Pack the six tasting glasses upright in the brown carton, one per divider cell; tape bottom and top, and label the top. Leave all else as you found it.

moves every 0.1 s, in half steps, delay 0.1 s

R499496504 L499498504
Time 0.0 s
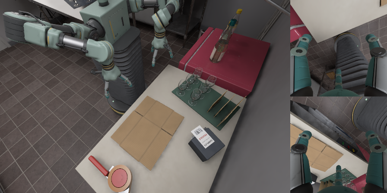C556 R449645370500600500549500587142t500418647i571541647m429541647e385557371 L513646429500600500452500413142t500582647i571459647m429459647e536592496

B502499496
B506496487
R500498500 B511492474
B517487461
B522483450
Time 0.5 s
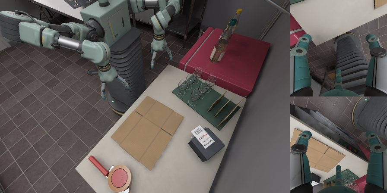C556 R445644366500600500553500585142t500418647i571541647m429541647e381557370 L511646422500600500447500415142t500582647i571459647m429459647e537592489

B526480440
B529477432
B532475427
B533474424
B532473423
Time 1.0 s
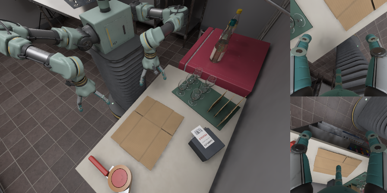C556 R419645345500600500572500570142t500418647i571541647m429541647e360558366 L497646384500600500428500430142t500582647i571459647m429459647e539592446

B532474424
B530476429
B528478435
L503496506 B524481443
B520485453
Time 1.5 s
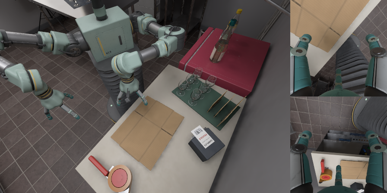C556 R386645332500600500588500548142t500418647i571541647m429541647e333558367 L471646348500600500413500452142t500582647i571459647m429459647e528592397

B515489465
B510493478
hold
hold
hold
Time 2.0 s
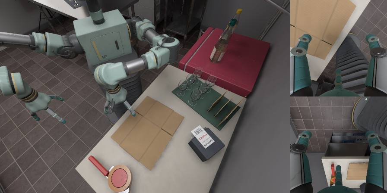C556 R374645329500600500592500540142t500418647i571541647m429541647e323557370 L460646338500600500408500460142t500582647i571459647m429459647e519592377

hold
hold
hold
hold
hold
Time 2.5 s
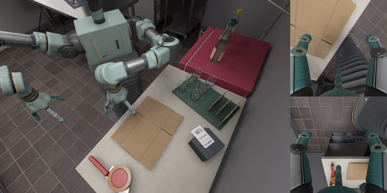C556 R374645329500600500592500540142t500418647i571541647m429541647e323558370 L461646338500600500408500460142t500582647i571459647m429459647e519592377

hold
R502496504t500504500i497498500m503498500 L508506526498522493500t500496500i496502500m504502500
Rt500512500i490494500m510494500 L514516550498544487500t500488500i489506500m511506500
Ri490494500m510494500 L519524568498560482500t500488500i490506500m510506500
Rt500510499i491495499m509495499 L522528574498564479500t500490500i491506500m509506500
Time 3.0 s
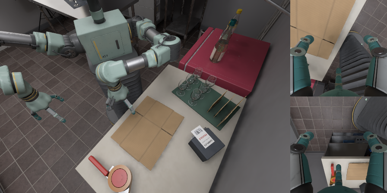C556 R374645329500600500592500540132t500426647i564537647m436537647e323557370 L462648343504600499404504473131t500574647i564463647m436463647e520591378

Rt500507499i491495499m509495499 L524528575498566479500t500494500i491506500m509506500
Rt500505500i490495500m510495500 L524528575499568477500t500495500i490506500m510505500
Rt500505500i489494500m511494500 L524526575500568479500t500495500i496502500m504502500
Rt500506500i489494500m511494500 L524526575499566480500t500494500i496502500m504502500
Rt500508500i490494500m510494500 L524528575499564480500t500501500i496502500m503502500e509490508
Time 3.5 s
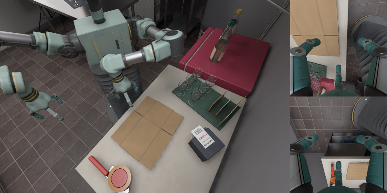C556 R374645329500600500592500540103t500437646i549529647m451529647e323558370 L467654357518598492404519521107t500563647i552470647m448470647e523587381

Rt500508500i490494500m510494500 L522532571499560480500t500493500i484509499m516509499e503496503
Rt500509500i490494500m510494500 L520540558499552483500t500497500i499500500m501500500
Rt500509500i490494500m510494500 L518548543499540489500t500495500i498501500m503502500
Rt500509500i490494500m510494500 L513538525500524494500t500499500i507496500m493496500
Rt500511500i496497500m504497500
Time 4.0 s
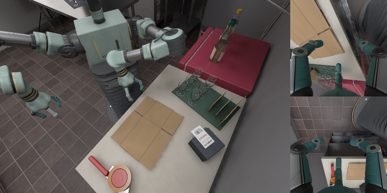C556 R374645329500600500592500540071t500450646i535520647m465520647e323558370 L472662369525595482422530555093t500558647i546473647m454473647e524586381

Rt500512500i496497500m504497500 L503506506
Rt500512500i497498500m503498500
Rt500502500i494497499m506497499
Rt500509498i484491495m516491495
Rt500503499i497498499m503498499
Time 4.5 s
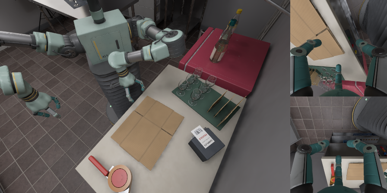C556 R374645329500600500592500540051t500463646i527516646m473516646e323558370 L472664370524595482423530557099t500558647i550471647m450471647e525588381

Rt500512498i490495497m510495497
R500494506t500499501i508505502m492505502 L502496504
R502494507i507504502m493504502
hold
R502496504i504502501
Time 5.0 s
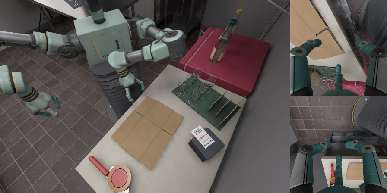C556 R374644330500600500592500540046t500468646i526515646m474515646e323557370 L472664370524595482423530557099t500558647i550471647m450471647e525588381

hold
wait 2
R499496501
R494494497500504497500
R488492495500506494500
R482492490498508490500
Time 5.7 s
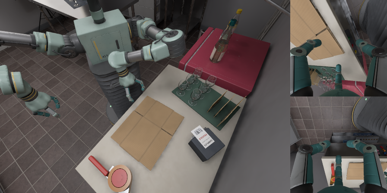C556 R374644329501600500592499539049t500467646i528516646m472516646e323557370 L472664370524595482423530557099t500558647i550471647m450471647e525588381

R477490487497510489500
R471490482496514486500e461536519
R466490480498516485500e456546519
R464494478499516480500e451556521
R462496476499516477500e450564519
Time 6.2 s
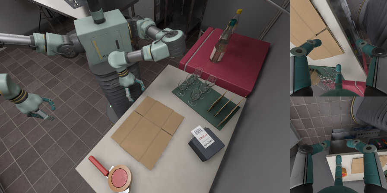C556 R368643325510599498595491531049t500467646i528516646m472516646e315563375 L472664370524595482423530557099t500558647i550471647m450471647e525588381

R463502475502516474500e449576518
R466506475501516472500e453584514
R472514474504514469500e457594509
R479518473504512466500e465602500
R491524471505508464500e473608491
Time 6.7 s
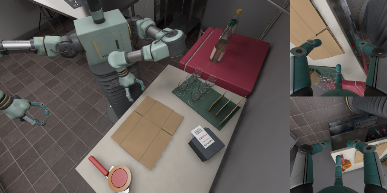C556 R361644320530595497594471520049t500467646i528516646m472516646e305579379 L472664370524595482423530557099t500558647i550471647m450471647e525588381

R506528470507504463500e483614480
R521532468507500463500e494620468
R537532466507494463500e508620456
R555530463507490463500e521618444
R572526462508484464500e536610433
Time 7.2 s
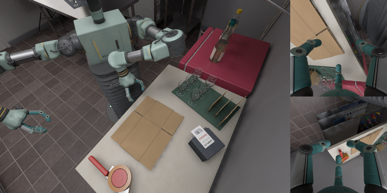C556 R365650312555584501582446517049t500467646i528516646m472516646e301602376 L472664370524595482423530557099t500558647i550471647m450471647e525588381

R589522462510480466500e554596419
R606516464507476469500e568586413
R622512467507472474500e582570407
R635510474507468477500e596554400
R642506480508464483500e607532397
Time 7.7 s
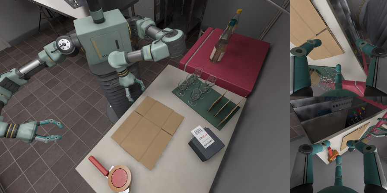C556 R385655304571568516564427525049t500467646i528516646m472516646e311622360 L472664370524595482423530557099t500558647i550471647m450471647e525588381

R648502488507460490500e618518399
R647496496504460496500e624502405
R643490503501460501500e627482410
R635484509499462507500e626466420
R624478512496462510500e625454430
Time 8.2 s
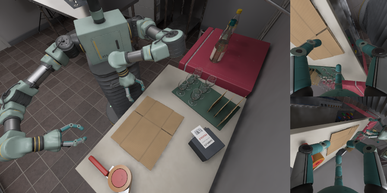C556 R415655302567563540550422538049t500467646i528516646m472516646e335625340 L472664370524595482423530557099t500558647i550471647m450471647e525588381

R612474513494466513500e622450443
R597472512492470515500e615446453
R584470511489474515500e607444462
R571470511489476515500e594442474
R560468511488480513500e581444482
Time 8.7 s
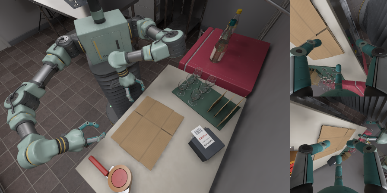C556 R436651304550570551547429552049t500467646i528516646m472516646e358615328 L472664370524595482423530557099t500558647i550471647m450471647e525588381

R549472509489484512500e570450488
R539474508491488510500
R529478504492490509500
R520482505493494507500
R513488504496496504500
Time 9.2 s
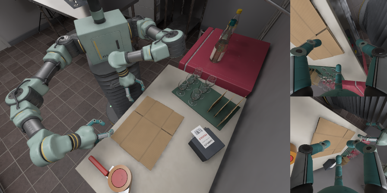C556 R445646305539577550546437562049t500467646i528516646m472516646e371605325 L472664370524595482423530557099t500558647i550471647m450471647e525588381

hold
hold
hold
R500530506
R500558506
R499558504
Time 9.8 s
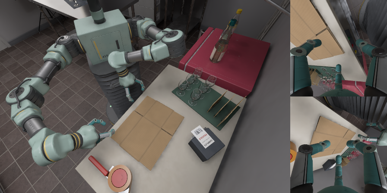C556 R446646305537578550546438563049t500467646i528516646m472516646e374604325 L472664370524595482423530557099t500558647i550471647m450471647e525588381

R500532503
hold
hold
hold
hold
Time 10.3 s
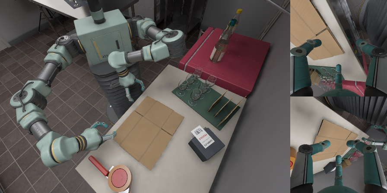C556 R446654305537578550546438563049t500467646i528516646m472516646e373608325 L472664370524595482423530557099t500558647i550471647m450471647e525588381

R500502503 L501502501
R500514503e508516500 L501514501e501520501
R502532504e508534500 L500532503e501538501
R502552504e508552500 L502552504e500556500
R502558504e508558500 L502560504e501562499
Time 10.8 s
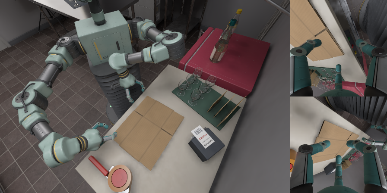C556 R446657305537578550547438563049t500467646i528516646m472516646e373610325 L472668370524595482423530557099t500558647i550471647m450471647e525590381

R502554504e508554500 L500554503e501556499
R502546504e508548500 L500548503e500550500
R500544506e508548500 L500544503e501548501
R499538504e508546500 L500538503e503546503
R500526503e508536500 L500524503e504534504
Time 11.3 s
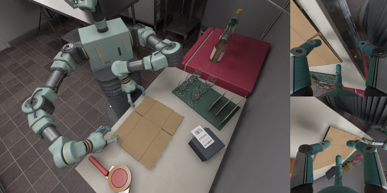C556 R446669305537578550546438563049t500467646i528516646m472516646e373621325 L472679370525595482423530557099t500558647i550471647m450471647e524601381

L501510501
hold
hold
hold
hold
R500506506 L502506504
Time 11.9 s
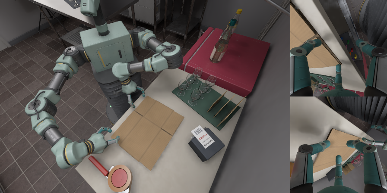C556 R446671305537578550547438563049t500467646i528516646m472516646e373625325 L472681370524595482423530557099t500558647i550471647m450471647e525605381

R499514507500502500500 L503514506499502499500
R499520507 L503520506
R499524504 L503522503
R500524503 L504516498500500500500
R500522503 L507508498
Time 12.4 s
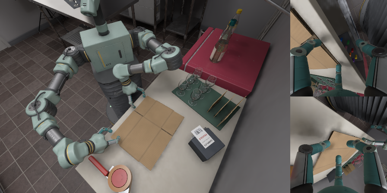C556 R446674305537578550547438563049t500467646i528516646m472516646e373627325 L473684370525595481424531557099t500558647i550471647m450471647e524607380

R500520503 L508502497
R502518504 L508500497
R502514504 L506502500
R503510506 L504506501
R503506506 L501510501
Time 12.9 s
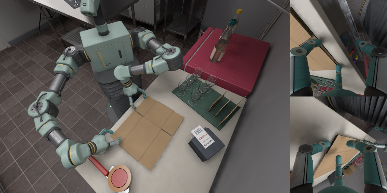C556 R446679305537578550547438563049t500467646i528516646m472516646e373630325 L474686369525595482424531557099t500558647i550472647m450471647e525608381

R503502508 L501514501i501499500
R505500510 L501514501
R506500511 L503516503
R511500512 Lm500502501
R512500514t500499501 Li502502501
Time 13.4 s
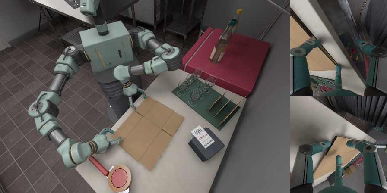C556 R446680306537578550547438563049t500467646i528516646m472516646e373631325 L474686369526595480424532557101t500557647i549470646m449469646e525608380

R512500514 Lm501503501
R509500514 Lm501504501
Li502503501
Lm501505501
hold
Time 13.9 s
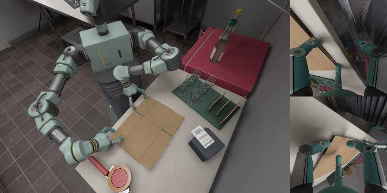C556 R447680308537579549547438563050t500467647i528516646m472516646e372631325 L474687369526594480424533557101t500557647i549469646m449469646e524608380

Li503504502m501505502
R506502508 Lm501506502
hold
Li503504501m501506501
R505502507 Li504504501
R505500507t500501500 Lm502507501
hold
R505496507 Li504504501
R505492507
R505486507504500498500t500502500 Lm501507501
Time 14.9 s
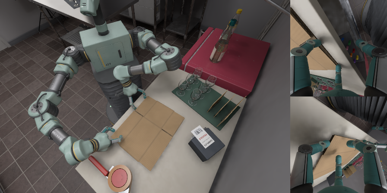C556 R448679308537579549547439563050t500465647i528516646m472516646e373631325 L474686369527594480425534556100t500557647i550471647m450470647e524608380

R505480507t500503500
R505474507506500497500t500505500 Li504504500m501507501
R506470508
R506466508504498496500t500507499 Li505504500m501508501
R506462508504498496500t500508498
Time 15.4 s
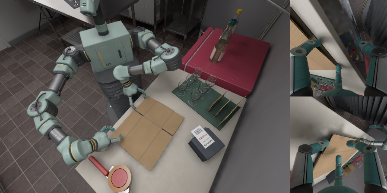C556 R448676308538577551547437562052t500463648i528516646m472516646e373629325 L474686369527594480425534556100t500558647i550471646m450470647e524608380

R506458508507498495500t500509498
R508454512507500495500t500509498
R512450516507500495500
R514448521507500495500t500508498
R518446525508500494500t500508498
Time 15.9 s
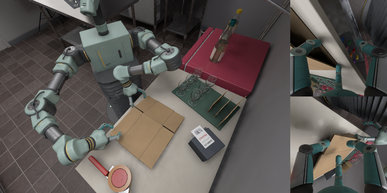C556 R449667309540575553545434560050t500466647i528516646m472516646e373626325 L474686369527594480425534556100t500558647i550471646m450470647e524608380

R520446529508498494500 Li506504501
R524444533508498494500
R529444540508498494500
R532444545510500492500 Lm502508500
R535448551512500492500
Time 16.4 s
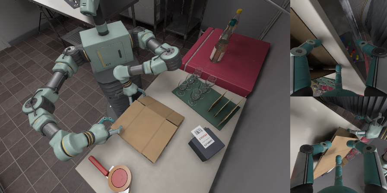C556 R452657314543571556543430557047t500470646i528516646m472516646e373623325 L474686369527594480425534556100t500558647i550471647m450470647e524608380

R532458545t500501500 Lm502508500
R523474531
R507498507t500498501 Lm501503501
R489524482499498501500t500497501
R474548466493500505500t500496501 Li505505500m501502501
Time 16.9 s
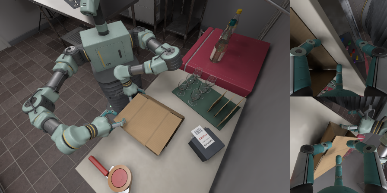C556 R456650320544567559541426554046t500472645i528516646m472516646e374622325 L474686369526594479424533556099t500558647i551471647m450474646e525608380

R470564459490500508500t500495502 Lm500501501
R473572462490500508500t500495502
R477574469492498506500t500496502 Lm501500501
R480562474493498505500t500497501 L504508501
R480544474493500505500 L503500503i502503501m501499501
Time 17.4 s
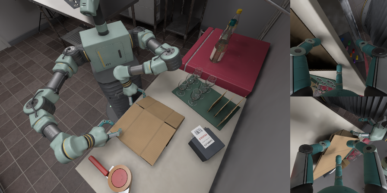C556 R450664311541573554544432558050t500466647i528516646m472516646e373624325 L474686369526594480424533556100t500558647i553472646m449474646e524608380

R486528471 L496490507
R496522469499500501500t500501500 L484480515i501502501m501498501
R508520470 L474478517501496496500i499501500
R520520472501500499500t500502499 L471482509499486486500i497498500m500498500
R527520473501500499500 L476492500499478475500i496497500m499499499
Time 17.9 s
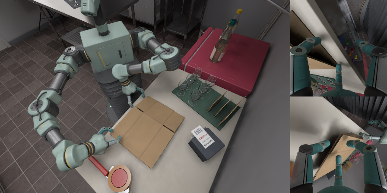C556 R449670304540575553545433560050t500466647i528516646m472516646e376626325 L471684371527595481424533556100t500557647i554474647m451472648e523607380

R531520474503500497500 L478498491498474469500
R526516480 L483500492497476473500
R518508489
hold
hold
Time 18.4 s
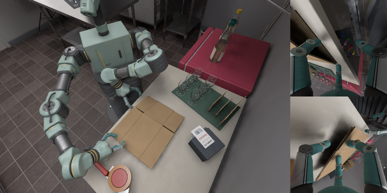C556 R453674299541573555544432558049t500467646i528516646m472516646e388628324 L468684369545588486423546544100t500557647i551471647m450471647e506604374

L500498503499500499500
hold
hold
L501498501500500500500
R500498506
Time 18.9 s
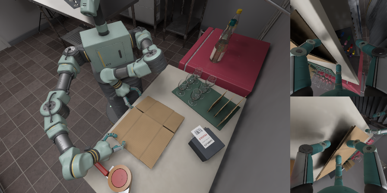C556 R453674299541573555544432559049t500467646i528516646m472516646e388628325 L468684369546588485423547543100t500557647i551471647m450471647e505604374

hold
R499500507
hold
hold
hold
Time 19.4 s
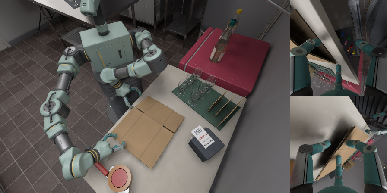C556 R453674299541573555544432559049t500467646i528516646m472516646e388628324 L468684369545588486423547543100t500557647i551471647m450471647e505604374

R505498510503502497500t500499500i501501500m498501500 L515502498
R509498514507502495500 L529506491500502500500
R511500515512502492500 L536506487
R511500515515502489500 L532506486
R509502517518500486500 L521508492
R509500517520500483500 L510514495
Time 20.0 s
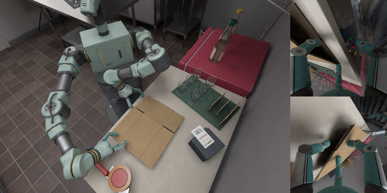C556 R455675300544568558542427554052t500466646i529517646m470517646e389630325 L473685367545588485423547544100t500557647i550471647m450471647e509604375

R508502518523500483500 L503516500
R509502517523500483500 L503518503e506524497
R509498517518500486500 L503520503i501501500
R511492515511500491500 L506520503
R511474518 Li502504501
